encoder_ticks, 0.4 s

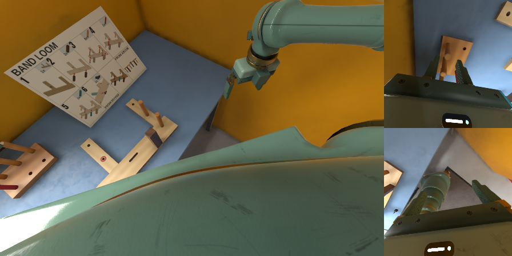R joints 83 68 -90 131 112 -102 94, 350 -258 231, -2 0 -100, 1 -100 0, 110. L joints 33 61 -18 73 99 -116 -17, 440 584 158, 0 0 -100, -77 -64 0, 40. Torso joints 412. Base. Camera 111 4 628, 37 -13 -92, -30 -95 2
2988,2818,1027,3533,3327,887,3122,110,2421,2738,1841,2881,3178,727,1851,40,412,0,0,2048

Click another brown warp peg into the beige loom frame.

2988,2818,1027,3533,3327,886,3122,110,2419,2735,1839,2881,3171,732,1850,40,412,0,0,2048
